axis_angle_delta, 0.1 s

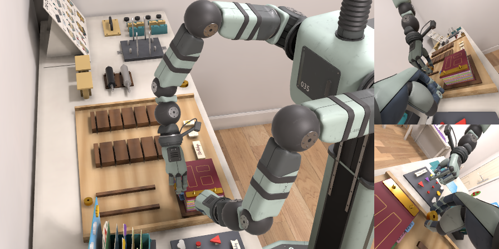R 464 -100 109, 1 1 -100, 26 97 1, 19, tips 13 22 105, 20 54 105, 5 55 105, -9 35 48. L 427 15 102, -21 -32 -93, -30 92 -25, 0, tips 18 -37 68, 14 -40 105, 5 -36 63, -8 -34 56. Base. Camera 905 812 1087, -36 -71 -60, -89 45 1

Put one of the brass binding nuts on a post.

right position: -4.6 1.2 0.4; rotation: -0.57 0.82 0.03 0.4; gripper: 0.4; thumb: 0.0 1.0 -0.3; index: 0.0 -0.4 -0.1; middle: 0.0 -0.4 -0.2; ring: 0.0 0.1 -0.1
left position: 0.0 0.0 0.0; rotation: 0.89 -0.39 0.22 0.1; thumb: 0.1 0.0 0.0; index: 0.0 -0.1 0.0; middle: 0.0 0.0 0.0; ring: 0.0 0.0 -0.1
base: 0.0 0.0 0.0
